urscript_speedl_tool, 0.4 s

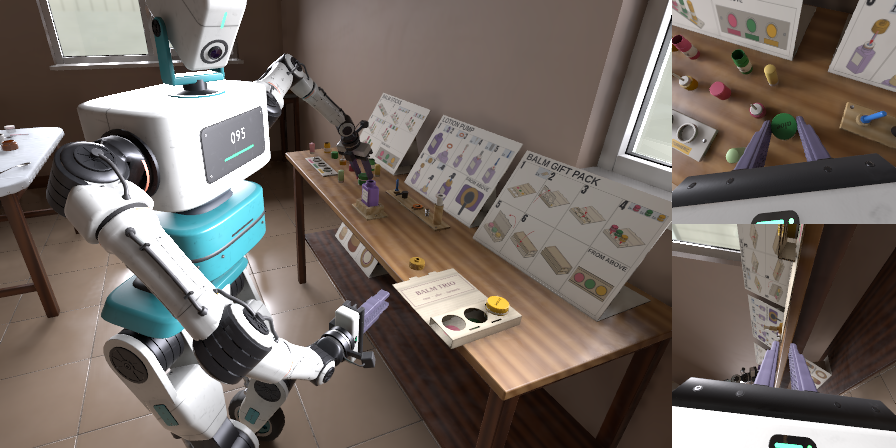R 117 628 808, 59 0 80, 0 100 1, 19. L 117 585 1554, 32 86 40, 78 -1 -62, 47. Base. Camera 628, 0 46 89, 100 -1 0

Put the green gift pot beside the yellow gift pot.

speedl(in_tool([0.000, 0.000, 0.000, 0.00, 0.00, 0.00]), a=5) # right
rq_move(217) # right
speedl(in_tool([0.018, 0.000, -0.029, 0.00, 0.00, 0.00]), a=5) # left
rq_move(190) # left
set_base([0.000, 0.000, 0.000])
